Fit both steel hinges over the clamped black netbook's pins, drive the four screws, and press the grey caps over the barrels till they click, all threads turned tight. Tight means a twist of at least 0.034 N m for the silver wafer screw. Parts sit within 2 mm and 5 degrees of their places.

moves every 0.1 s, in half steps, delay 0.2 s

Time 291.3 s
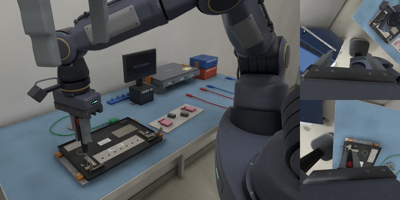C524 R457580372500600500416500554015e530493362 L480513316500600500521500598110e551461285

R503508501498526501500
R503508501498550501500
R503508501500570500500
R503508501500580500500
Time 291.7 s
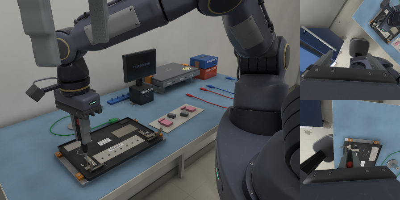C524 R457580372500600500423500564015e530494361 L480513316500600500521500598110e551461285

R503508501500578500500e503524477
R503508501498556501500e502520483
R503508501500534500500
R503508501500518500500
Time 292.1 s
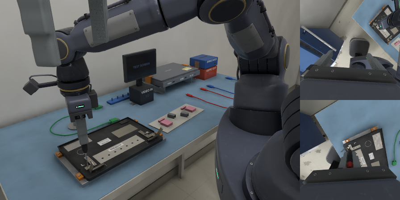C524 R457580372500600500465500594015e530497358 L480513316500600500521500598110e551461285

hold
hold
R503500501
R503486501
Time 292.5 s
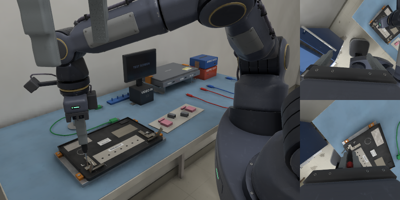C524 R457580372500600501475499597015e530498357 L480513316500600500521500598110e551461285

R503456501
R504430502
R499434514498498501500
R490452531500494500500
R477476564500490500500
